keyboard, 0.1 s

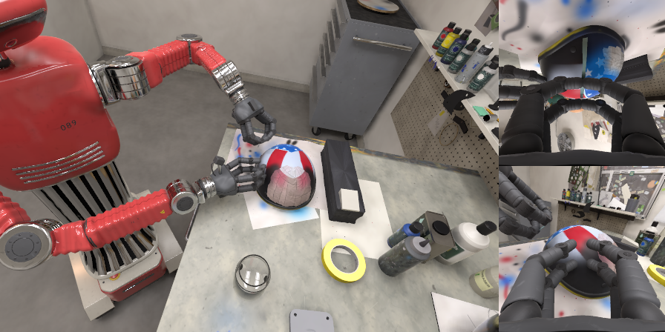R 93 569 477, 89 -2 46, 45 -23 -87, 14, tips 18 -15 147, 18 15 146, -18 15 147, -18 -15 147. L 119 555 581, 60 61 -51, 71 -12 70, 0, tips 18 7 130, 18 -6 130, -18 -6 131, -18 6 131. Camera 659, 8 76 65, 99 -11 0

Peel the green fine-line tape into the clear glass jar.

L> a1 r6 s1
